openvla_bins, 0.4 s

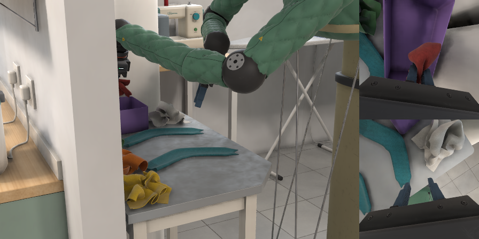R 63 -62 1782, -29 92 27, -3 -29 96, 46. L -230 -101 1767, -18 87 46, -38 -49 79, 11. Base. Camera 560, -2 -96 -30

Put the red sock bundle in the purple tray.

128 128 128 128 128 128 106 121 167 159 133 124 120 13 128 128 128
